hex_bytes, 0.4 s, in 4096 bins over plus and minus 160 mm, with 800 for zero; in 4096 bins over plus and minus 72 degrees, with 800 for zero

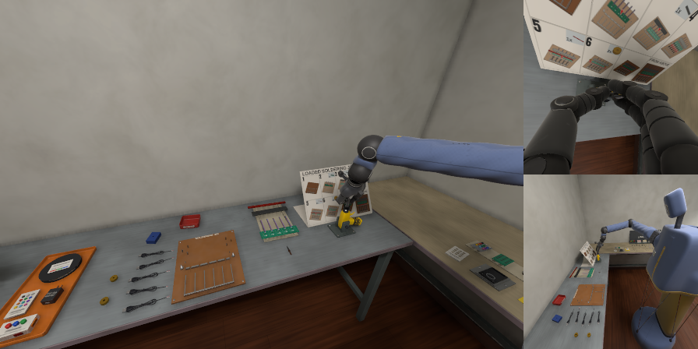R 408 530 767, 18 84 51, 88 -37 29, 1, tips 0 -13 177, 15 5 175, -15 17 180. Base. Head -16 27. Camera 1523, 0 46 89, 100 0 0

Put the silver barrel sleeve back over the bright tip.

802801805800800800DC28007608018008A98188008897F5800800800800800
